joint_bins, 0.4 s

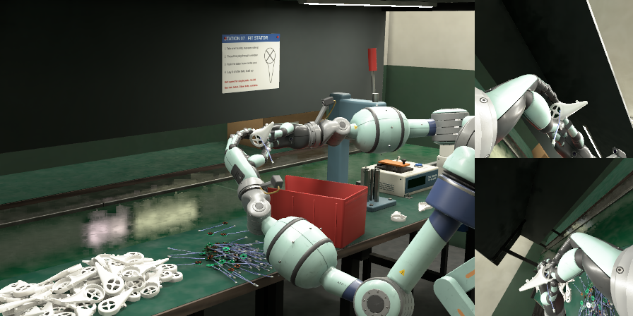R joints 82 6 -86 72 -62 4 -122, 604 258 268, -26 96 1, 96 26 -10, 0, tips 16 40 123, 16 54 125, 7 45 62, -10 44 55. L joints 17 22 8 97 137 -32 -18, 598 285 264, 32 -87 38, -75 -48 -46, 34, tips 15 -19 124, 23 -67 125, 7 -67 126, -10 -43 56. Torso joints 276. Camera -509 1371 539, 72 -67 -20, -68 -73 0

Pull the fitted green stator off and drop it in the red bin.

128 129 129 129 128 129 128 0 127 124 130 127 133 130 128 128 128 128 128 128 128 128 128 128 128 128 128 49 128 128 128 128 128 128 128 128 128 128 128 128 128
